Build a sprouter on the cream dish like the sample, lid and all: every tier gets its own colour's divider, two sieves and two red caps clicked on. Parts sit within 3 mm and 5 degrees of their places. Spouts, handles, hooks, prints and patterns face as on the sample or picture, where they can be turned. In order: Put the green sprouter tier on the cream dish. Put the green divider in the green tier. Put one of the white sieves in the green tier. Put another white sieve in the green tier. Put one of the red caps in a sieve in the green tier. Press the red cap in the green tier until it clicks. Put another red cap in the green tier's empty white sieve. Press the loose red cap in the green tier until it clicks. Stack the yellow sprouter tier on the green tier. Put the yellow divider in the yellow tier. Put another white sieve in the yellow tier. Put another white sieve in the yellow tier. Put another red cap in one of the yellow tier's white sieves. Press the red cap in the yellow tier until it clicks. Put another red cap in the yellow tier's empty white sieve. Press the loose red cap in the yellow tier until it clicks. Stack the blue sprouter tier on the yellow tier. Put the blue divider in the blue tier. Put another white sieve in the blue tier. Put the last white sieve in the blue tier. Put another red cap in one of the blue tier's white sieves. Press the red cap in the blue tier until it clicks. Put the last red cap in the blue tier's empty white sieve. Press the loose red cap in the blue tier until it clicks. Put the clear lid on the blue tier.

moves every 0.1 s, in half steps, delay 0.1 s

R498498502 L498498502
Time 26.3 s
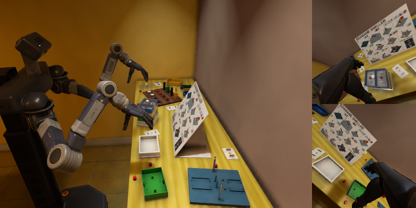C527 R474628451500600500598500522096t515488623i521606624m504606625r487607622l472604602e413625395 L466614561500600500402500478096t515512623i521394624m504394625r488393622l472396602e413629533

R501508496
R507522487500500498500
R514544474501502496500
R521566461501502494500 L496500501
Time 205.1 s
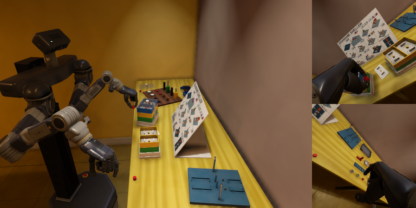C527 R449635386498597476600501493039t515509624i515584625m506543574r490540566l478539560e357621408 L462646530513599501401513499004t516467624i516441625m507455563r490457556l478459551e372647518

L542512409498536500500
L544516411498536500500e526484493
L544516411498536500500e530482494
L544520411498534500500e535486497
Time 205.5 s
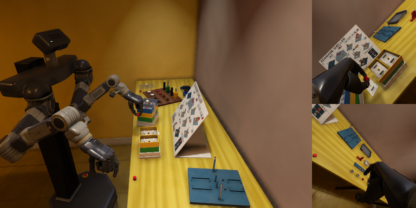C527 R450635387498597476600501493039t515509624i515584625m506543574r490540566l478539560e357621408 L471649509512599498404512527004t516467624i516441625m507455563r490457556l478459551e378644516

L545524414498534498500e539486498
L544534418498532498500
L541542423498530500500
L531552443498522500500
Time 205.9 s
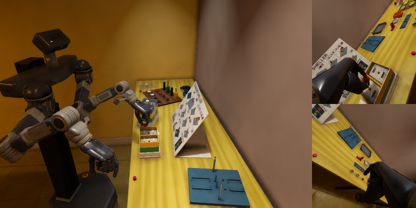C527 R449635386498597476600501493039t515509624i515584625m506543574r490540566l478539560e357621408 L481655489511599495414512550004t516467624i516441625m507455563r490457556l478459551e387641517

L519556467498514500500
L509546488
L502530500
L499514504498500498500
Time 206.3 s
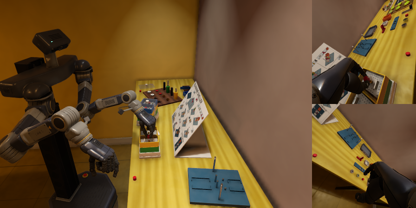C527 R450635387498597476600501493039t515509624i515584625m506543574r490540566l478539560e357621408 L485666482510599494419512558004t516467624i516441625m507455563r490457556l478459551e389645519

hold
L499500504500500500500
L499498504
hold
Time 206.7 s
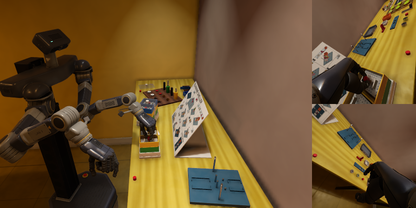C527 R449635387498597476600501493039t515509624i515584625m506543574r490540566l478539560e357621408 L485667482511599494420512558004t516467624i516441625m507455563r490457556l478459551e389646519

hold
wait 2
L497500503498500500500
L497502503496500501500
L499502504496500501500
